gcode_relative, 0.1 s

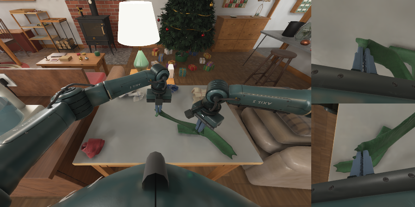R 391 -194 883, 0 0 -100, 84 54 0, 3. L 504 -15 880, -1 0 -100, -2 -100 0, 4. Base. Head 0 45. Camera 111 1 1320, 71 0 -71, 0 -100 0

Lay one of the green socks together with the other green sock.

T1 G91 G1 X0.0 Y0.0 Z0.0 A0.0 B0.0 C0.0 S3.7
T2 G91 G1 X0.0 Y0.0 Z0.0 A0.0 B0.0 C0.0 S3.8
M100 (base) 0.0 -15.7 0.0
